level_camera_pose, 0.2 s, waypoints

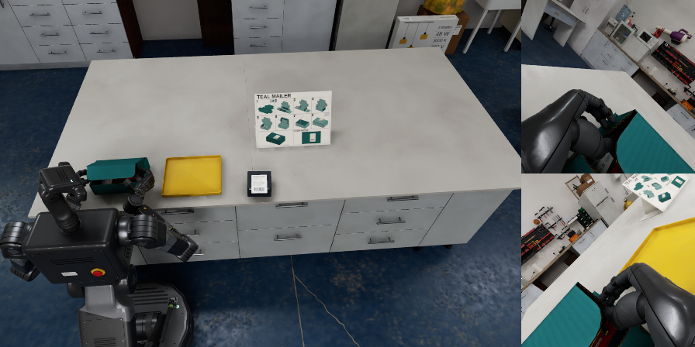R -589 1352 1162, -54 24 81, 83 -1 56, 2, tips 15 38 124, 23 54 125, 6 54 125, -10 43 56, -22 42 51. L -829 1348 1143, 51 24 83, 85 0 -52, 16, tips 15 -31 124, 23 -63 125, 6 -62 125, -10 -41 64, -22 -40 57. Base. Camera 1466, 0 76 65, 100 0 0
R353838541446524581583499556002t500500500i500500500m500500500r500500500l500500500 L293837536551524583585500448016t500500500i500500500m500500500r500500500l500500500 B500500500

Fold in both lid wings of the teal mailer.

R352839541445525580582500557000t503515495i498486494m500496498l501500500 L292835534562523575577500436016i500501500r500500501l501500502
